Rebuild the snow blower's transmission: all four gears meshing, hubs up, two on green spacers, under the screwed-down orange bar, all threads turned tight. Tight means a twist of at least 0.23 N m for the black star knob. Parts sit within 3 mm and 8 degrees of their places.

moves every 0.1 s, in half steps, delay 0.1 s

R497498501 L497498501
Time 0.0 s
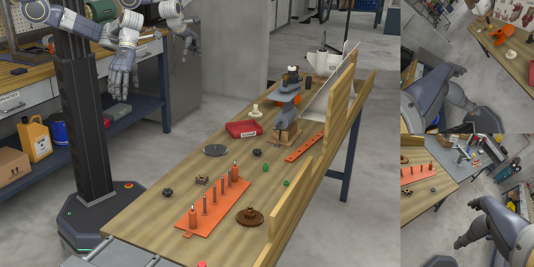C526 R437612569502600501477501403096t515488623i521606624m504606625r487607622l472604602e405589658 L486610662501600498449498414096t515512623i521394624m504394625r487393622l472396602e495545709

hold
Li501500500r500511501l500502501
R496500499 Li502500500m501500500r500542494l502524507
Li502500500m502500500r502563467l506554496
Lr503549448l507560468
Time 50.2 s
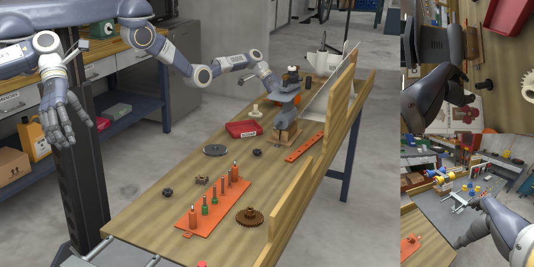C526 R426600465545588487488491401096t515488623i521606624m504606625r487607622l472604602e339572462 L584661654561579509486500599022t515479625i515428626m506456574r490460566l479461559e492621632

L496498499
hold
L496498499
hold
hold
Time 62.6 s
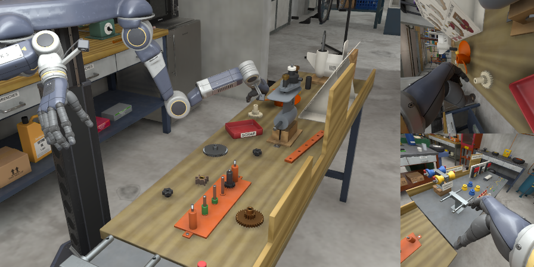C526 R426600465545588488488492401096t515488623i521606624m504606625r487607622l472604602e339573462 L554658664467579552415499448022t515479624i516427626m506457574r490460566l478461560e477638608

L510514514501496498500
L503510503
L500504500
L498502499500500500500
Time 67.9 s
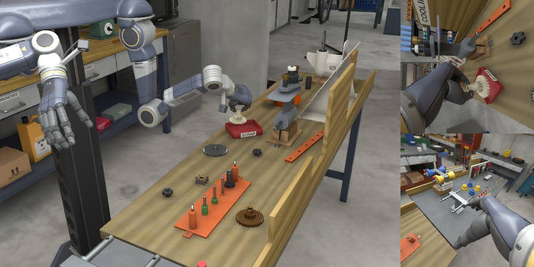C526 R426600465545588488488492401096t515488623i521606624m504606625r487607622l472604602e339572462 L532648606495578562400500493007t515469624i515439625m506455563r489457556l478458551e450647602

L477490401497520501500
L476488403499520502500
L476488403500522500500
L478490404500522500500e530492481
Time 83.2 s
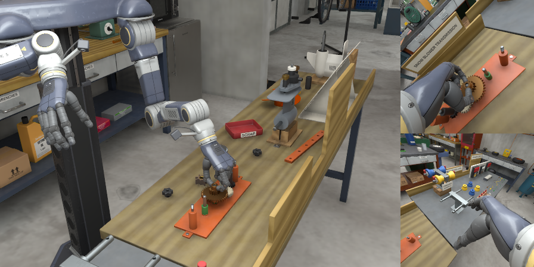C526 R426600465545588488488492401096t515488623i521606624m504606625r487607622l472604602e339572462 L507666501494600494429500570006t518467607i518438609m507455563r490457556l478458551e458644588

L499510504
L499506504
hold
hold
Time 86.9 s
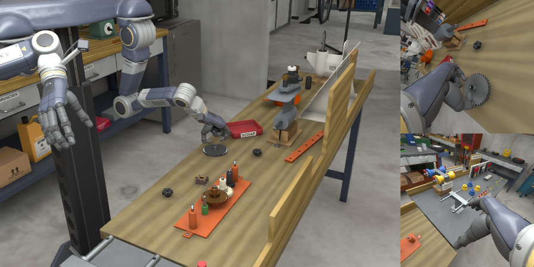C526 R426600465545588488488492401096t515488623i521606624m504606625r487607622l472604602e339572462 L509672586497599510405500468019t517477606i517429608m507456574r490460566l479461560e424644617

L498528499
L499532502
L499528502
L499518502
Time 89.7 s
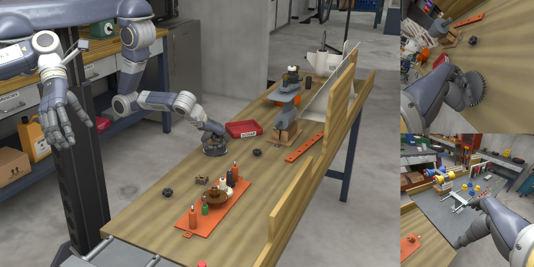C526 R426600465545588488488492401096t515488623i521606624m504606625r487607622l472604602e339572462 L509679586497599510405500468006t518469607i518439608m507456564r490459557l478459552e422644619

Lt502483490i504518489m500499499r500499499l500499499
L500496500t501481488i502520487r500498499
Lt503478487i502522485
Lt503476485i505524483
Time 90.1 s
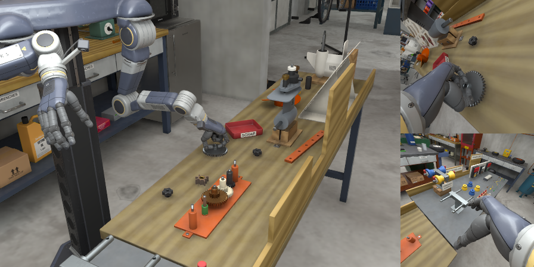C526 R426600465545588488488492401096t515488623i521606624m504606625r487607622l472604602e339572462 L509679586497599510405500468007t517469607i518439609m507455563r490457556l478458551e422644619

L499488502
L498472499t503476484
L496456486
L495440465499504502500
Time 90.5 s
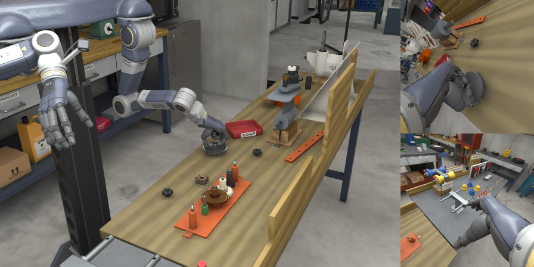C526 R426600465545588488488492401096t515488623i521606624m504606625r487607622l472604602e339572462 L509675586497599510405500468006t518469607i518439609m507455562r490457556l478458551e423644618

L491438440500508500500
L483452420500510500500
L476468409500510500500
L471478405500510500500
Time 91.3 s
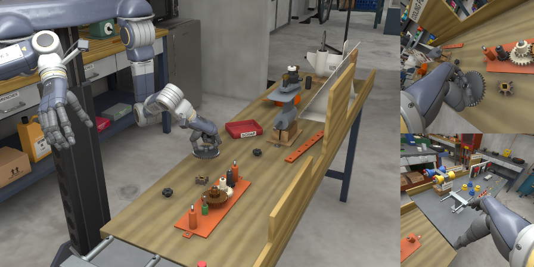C526 R426600465545588488488492401096t515488623i521606624m504606625r487607622l472604602e339572462 L500661549498599511402500481006t518468607i518439609m507455562r490457556l478458551e444647603

L483486401500510500500
L488486401499510502500
L492486400497512501500
L498484400498512499500
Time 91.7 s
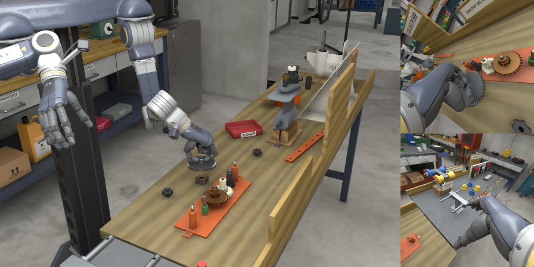C526 R426600465545588488488492401096t515488623i521606624m504606625r487607622l472604602e339572462 L496659526499599511401500489006t518468607i518439609m507455562r490457556l478458551e454644587

L504484402498510499500
L507484401497510501500
L509486406497510501500
L508486416498508499500
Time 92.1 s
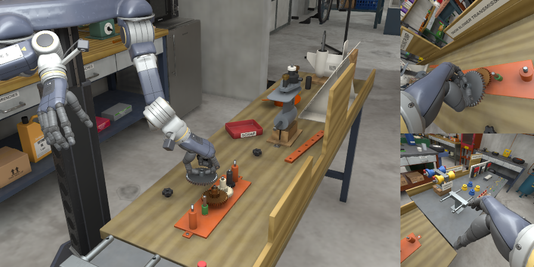C526 R426600465545588488488492401096t515488623i521606624m504606625r487607622l472604602e339572462 L497656503499599511400500497006t518468607i518439609m507455562r490457556l478458551e460637571

L506492434498508499500
L505500455
L504508476
L503508492498502499500
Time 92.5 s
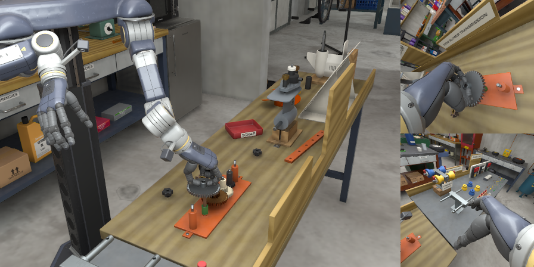C526 R426600465545588488488492401096t515488623i521606624m504606625r487607622l472604602e339572462 L499656489500599511400500501006t518468607i518439609m507455562r490457556l478458551e462629560

L502506501
L501504504
L499502504
hold
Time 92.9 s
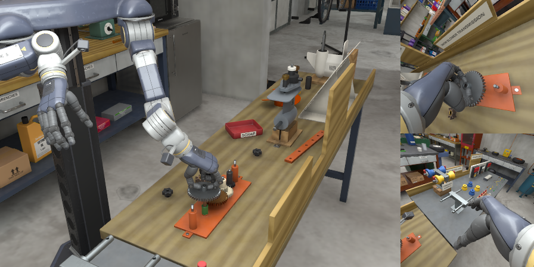C526 R426600465545588488488492401096t515488623i521606624m504606625r487607622l472604602e339572462 L499658489500599511400500502006t518468607i518439609m507455562r490457556l478458551e462629559

hold
hold
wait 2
L501502503500496500500
L501506503500492500500
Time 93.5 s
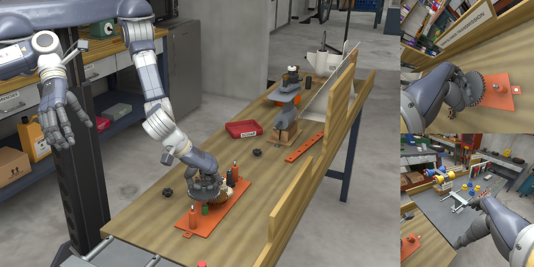C526 R426600465545588488488492401096t515488623i521606624m504606625r487607622l472604602e339572462 L499659489500599511400500502006t518468607i518439609m507455562r490457556l478458551e462629559

L499506502498492499500
L499506502500494500500
L501506503t502477484i506524481
L501508503
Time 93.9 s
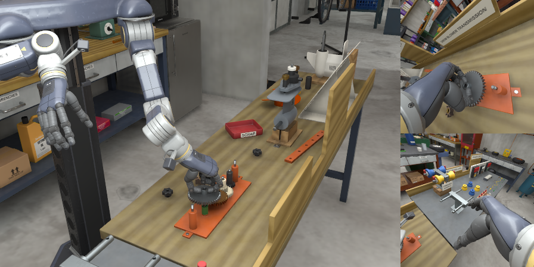C526 R426600465545588488488492401096t515488623i521606624m504606625r487607622l472604602e339572462 L499661488500599511400500497006t518468607i518439609m507455562r490457556l478458551e461628558

L499516504
L499522502
L499518502
L499512502
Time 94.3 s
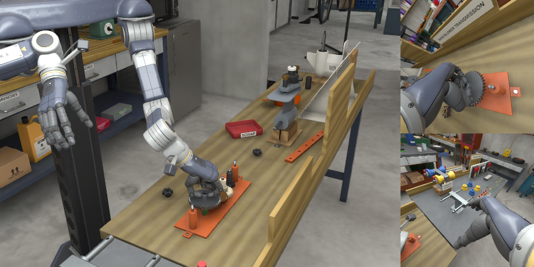C526 R426600465545588488488492401096t515488623i521606624m504606625r487607622l472604602e339572462 L499666488500599511400500497006t518468607i518439609m507455562r490457556l478458551e461629559

L499506502
L499506502
L499508502
L499510502
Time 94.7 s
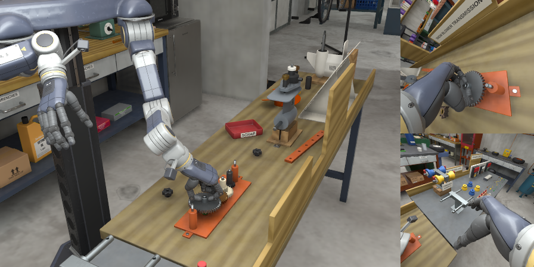C526 R426600465545588488488492401096t515488623i521606624m504606625r487607622l472604602e339572462 L499668488500599511400500497006t518468607i518439609m507455562r490457556l478458551e460629559

L499506502
hold
hold
L499502502t500487493i503514492
Lt499500500i500501500
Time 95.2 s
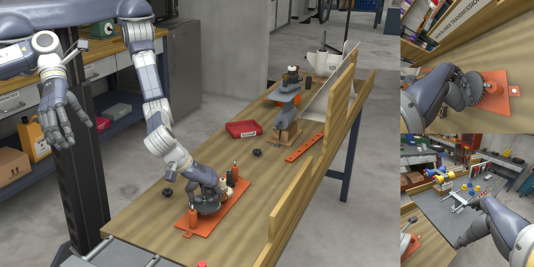C526 R426600465545588488488492401096t515488623i521606624m504606625r487607622l472604602e339572462 L499669488500599511400500497006t518468607i518439609m507455562r490457556l478458551e460630560

Lt500502500i500499500
L501498504t500503501i499497500
L502482505t500504501i499496500
L506466506t499507499i499492499m500501503r500501502l500501501
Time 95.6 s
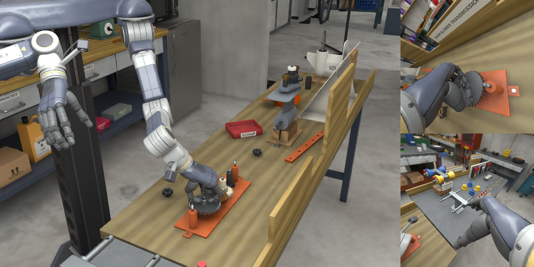C526 R426600465545588488488492401096t515488623i521606624m504606625r487607622l472604602e339572462 L499669488500599511400500497009t518470608i518437609m507455562r490457556l478458551e460630560

L531460515504504501500t499511500i499488499m500501506r500503503l501502505
L556464528508512501500t499508500i499491498r500501505l500501503
L577482539511516499500t499504499m500500506r500501504l501502503
L589502548515518499500i500500499m500500506l501502503
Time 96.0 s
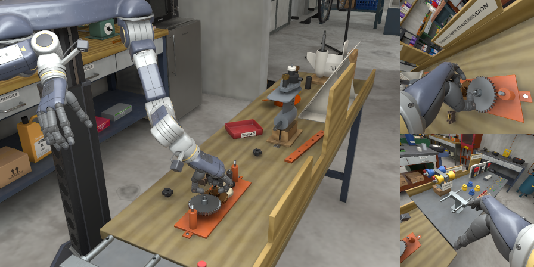C526 R425600465545588488488492401096t515488623i521606624m504606625r487607622l472604602e339572462 L506662491500599514400500501025t517481608i516425608m507456568r490459559l478460554e464629560

L589508556515520499500r500500502
L581510566514520496500r500500502
L574510574514520496500r500500502l500500502e525520551
L567510580514520496500r500500502e522520554
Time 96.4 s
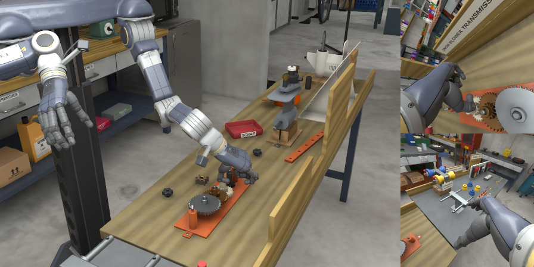C526 R426600465545588488488492401096t515488623i521606624m504606625r487607622l472604602e339572462 L525663504504597525401500516026t516482606i516425607m507456573r490459563l479462557e470631568

L565510582514518496500r500500502
L564510584515518494500m499500501r500500502l500499501
L564510584515520494500
L565510582515520494500
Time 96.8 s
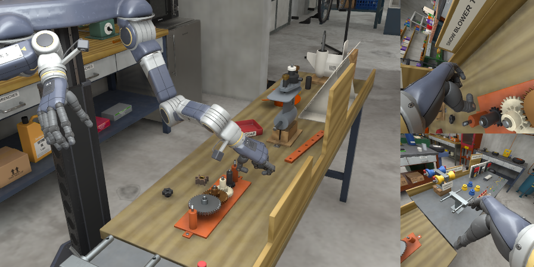C526 R426600465545588488488492401096t515488623i521606624m504606625r487607622l472604602e339572462 L540665522511593534405500530026t516482606i516425607m506456574r490459565l479461559e473636580

L565510582513520494500
L564510584513518492500
L564510584513518492500
L562510583513520492500
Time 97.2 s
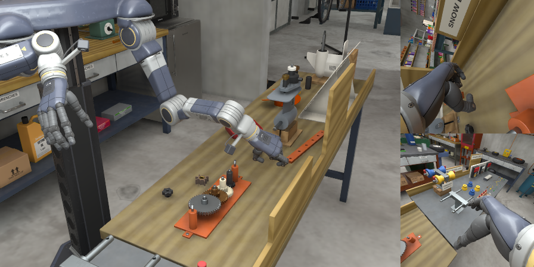C526 R426600465545588488488492401096t515488623i521606624m504606625r487607622l472604602e339572462 L556668540520588542410500544026t516482606i516425607m506456574r490459566l479461559e473639590

L562512583513520492500
L561510580511518491500
L556510572511516491500
L545510560509514493500
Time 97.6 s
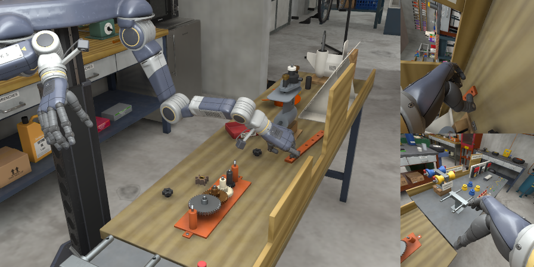C526 R426600465545588488488492401096t515488623i521606624m504606625r487607622l472604602e339572462 L570670559532582547418500557026t516482606i516425607m506456574r490459566l479461559e472641597

L527512537504510495500
L512516519
L504512508
L499506502
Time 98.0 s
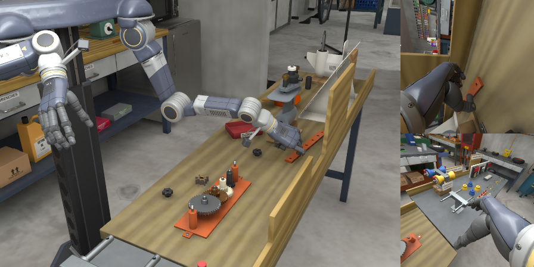C526 R426600465545588488488492401096t515488623i521606624m504606625r487607622l472604602e339572462 L578673568538579547422500563026t516482606i516425607m506456574r490459566l479461559e472641600

L497502501
hold
hold
hold
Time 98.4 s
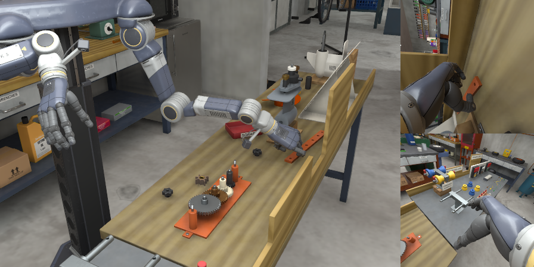C526 R426600465545588488488492401096t515488623i521606624m504606625r487607622l472604602e339572462 L578674568538579548422500563026t516482606i516425607m506456574r490459566l479461559e472641600

L500500500
hold
L499504502
L499516502503502499500
L497526501
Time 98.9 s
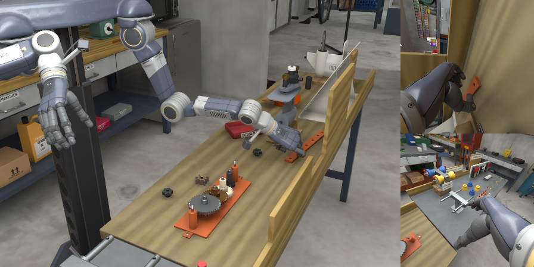C526 R426600465545588488488492401096t515488623i521606624m504606625r487607622l472604602e339572462 L578675568539579548422500563026t516482606i516425607m506456574r490459566l479461559e472641600

L497528501500500500500
L497520501
hold
hold
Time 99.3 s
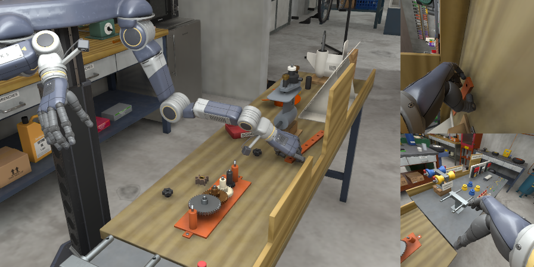C526 R426600465545588488488492401096t515488623i521606624m504606625r487607622l472604602e339572462 L578681568539579548422500563026t516482606i516425607m506456574r490459566l479461559e471641600

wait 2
Lt500496500i500504501
Lt501495500
Li501505500
Li501505500
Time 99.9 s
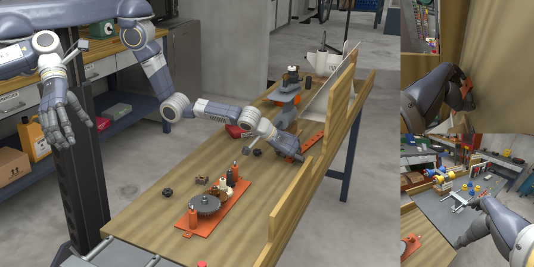C526 R426600465545588488488492401096t515488623i521606624m504606625r487607622l472604602e339572462 L578680568539579548422500563021t516479606i517428608m506456574r490459566l479461559e471641600

Lt500499500i501505500
Lt500497500i500505500
Lt500497500i500505500
Lt500499500i500501500
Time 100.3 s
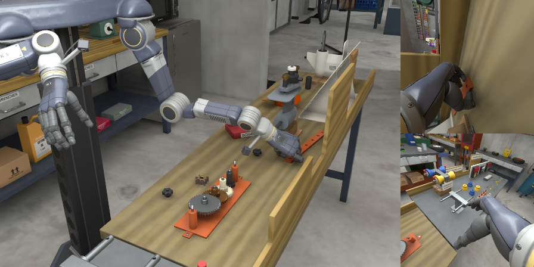C526 R426600465545588488488492401096t515488623i521606624m504606625r487607622l472604602e339572462 L578680568539579548422500563016t517476606i518434608m506456574r490459566l479461559e471641600

Lt500497499i501504498m500500499r500500499l500500499
Lt501493497i502508496m501500497r500500497l501500497
Lt501490496i502511494
Lm500500497r500500497l501499497
Lt501489496i502512495m500500497r499500497
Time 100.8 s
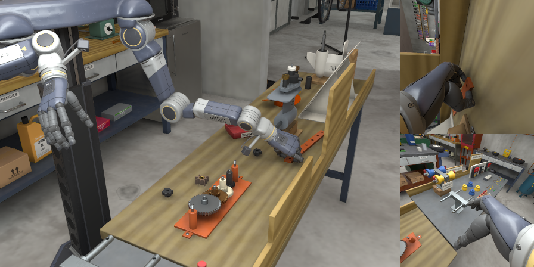C526 R426600465545588488488492401096t515488623i521606624m504606625r487607622l472604602e339572462 L578680568539579548422500563014t517474606i518435608m507456571r491459563l479461557e471641600

Lm500500497l500500498
Lm500500497r500500497l500500498
L498500499
L491500490i501513494m500500497r500499497l500499498
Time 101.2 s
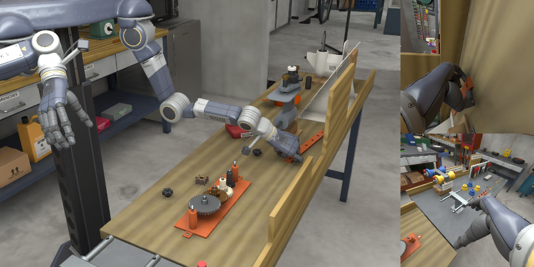C526 R426600465545588488488492401096t515488623i521606624m504606625r487607622l472604602e339572462 L578680568539579548422500563013t518474607i518434608m506456568r490459560l479460554e471641600

L479500476
L464498458m500500497r500499498l500499498
L453498446
L449498440
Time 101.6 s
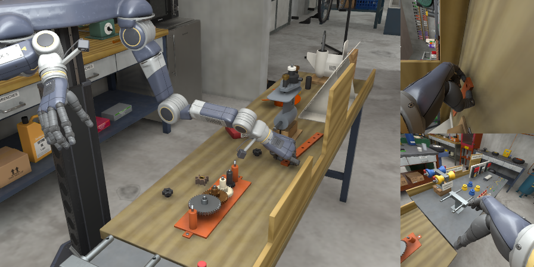C526 R426600465545588488488492401096t515488623i521606624m504606625r487607622l472604602e339572462 L572680561539579548422500563013t517473607i517434608m506456564r490458557l478459552e470642599

L448498437m500499499r499499499l500499499
L448500437
L448500437e503498486
L446500437
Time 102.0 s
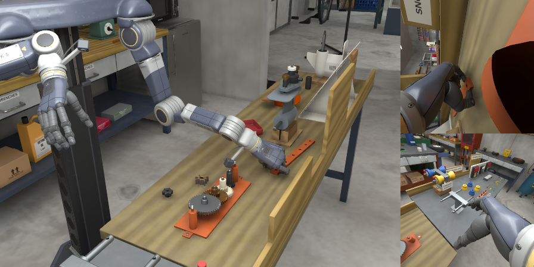C526 R426600465545588488488492401096t515488623i521606624m504606625r487607622l472604602e339572462 L560680547539579548422500563014t517473607i517434608m506455563r490458556l478458551e467643596

L449498438
L454500444
L461500455
L472500469
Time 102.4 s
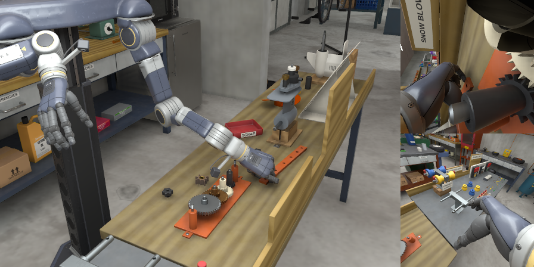C526 R426600465545588488488492401096t515488623i521606624m504606625r487607622l472604602e339572462 L550680533539579548422500563014t517473607i517434608m506455563r490458556l478458551e467642592

L485500482
L493498491
L494500498
L497500501
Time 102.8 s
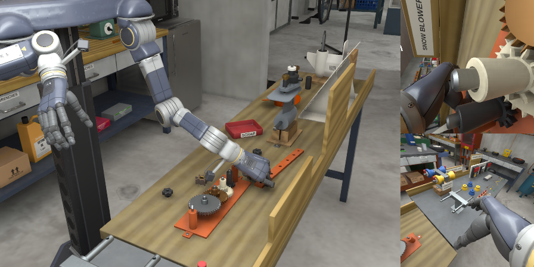C526 R426600465545588488488492401096t515488623i521606624m504606625r487607622l472604602e339572462 L546680529539579548422500563014t517474607i517434608m506455563r490458556l478458551e467641589

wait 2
Lt500492497i502510496
L499500502500498500500t500497499i501504499
Lt500501500i500499500
L501496503500500500500t500502500i500498500
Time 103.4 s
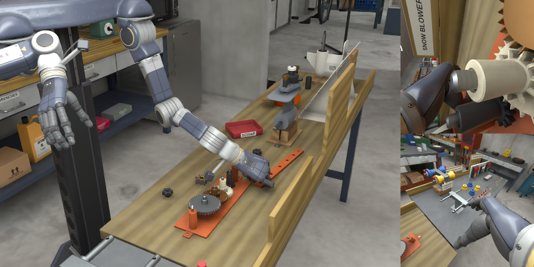C526 R426600465545588488488492401096t515488623i521606624m504606625r487607622l472604602e339572462 L546680529539579548422500563014t517474607i518434609m506455563r490458556l478458551e467641589

L502484505500502500500t499504501i499497500
L507470511497502501500t499505501i499496500
L516472522489500509500t499506500i499492499m500501505r500500503l500502503
L524480534480500516500t500504499m500502507r500501504l501503505
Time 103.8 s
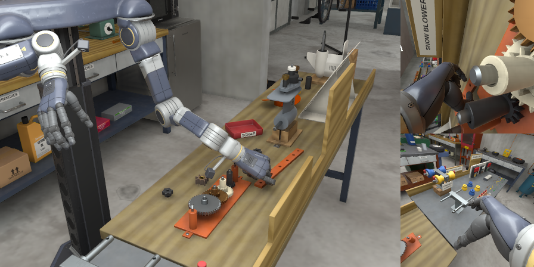C526 R426600465545588488488492401096t515488623i521606624m504606625r487607622l472604602e339572462 L547677530539579548422500563020t517478608i517431609m506455563r490458556l478458551e467641590

L532486543474500521500i500497499m500501507r500500505l500501503
L538488549473500524500m500500506r500500504l501501505
L539490552471500524500r500500503
L539490552471500522500l501501504
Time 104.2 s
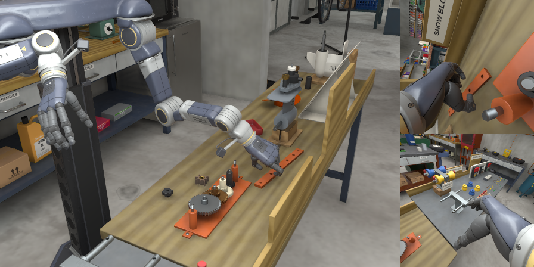C526 R426600465545588488488492401096t515488623i521606624m504606625r487607622l472604602e339572462 L553674538525591532422499563026t517482607i516425608m506457571r490458561l478460556e468642594

L539492552471500522500m500500501r500500502
L537492551471500522500
L532496543476500521500
L524498534480500516500r500501501
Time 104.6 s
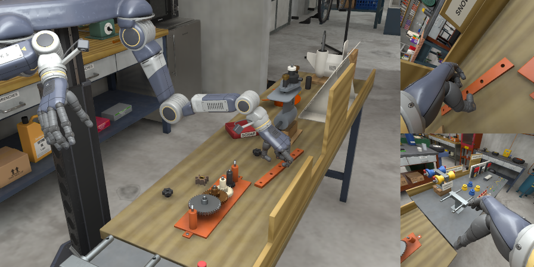C526 R426600465545588488488492401096t515488623i521606624m504606625r487607622l472604602e339572462 L561673549509599511422500563026t517482607i516425608m506457574r490458564l479461559e472641597

L516506522486500510500
L506512513
L501508504r500501501
L499506502
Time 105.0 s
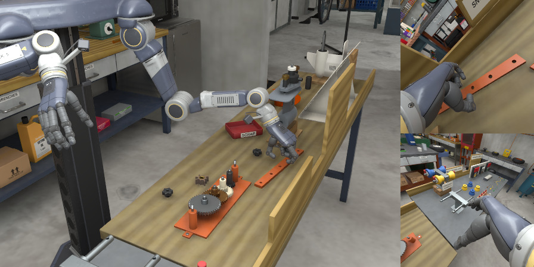C526 R426600465545588488488492401096t515488623i521606624m504606625r487607622l472604602e339572462 L565674553500600500423500563026t517482607i516425608m506457574r490459565l479461560e476639599

hold
hold
hold
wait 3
L498498499499500502500
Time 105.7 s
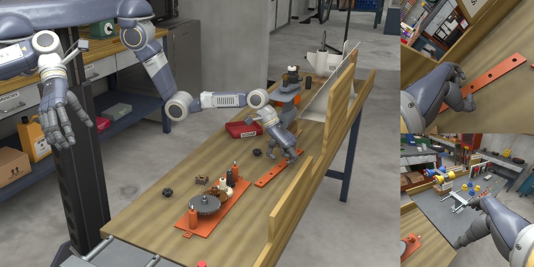C526 R426600465545588488488492401096t515488623i521606624m504606625r487607622l472604602e339572462 L565675553501600501423500563026t517482607i516425608m506457574r490460566l479461560e476639599

hold
hold
hold
L497512501500498500500
L497524503501496498500
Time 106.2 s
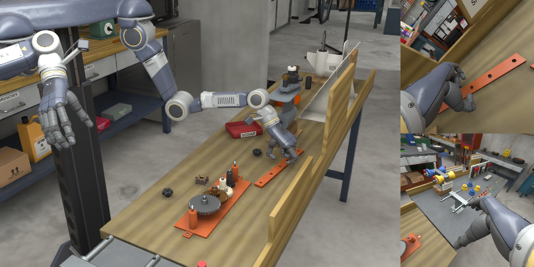C526 R426600465545588488488492401096t515488623i521606624m504606625r487607622l472604602e339572462 L565675553500600500423499563026t517482607i516425608m506457574r490460566l479461560e476639598

L499528504
L499526502
hold
L497504501
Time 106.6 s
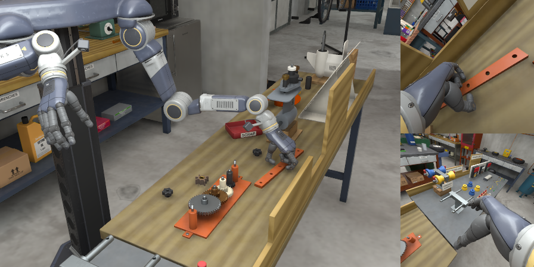C526 R426600465545588488488492401096t515488623i521606624m504606625r487607622l472604602e339572462 L565681553500600501421500562026t517482607i516425608m506457574r490460566l479461560e474640599

L497498501498500499500
hold
L499498502
Lt500496500i500504500
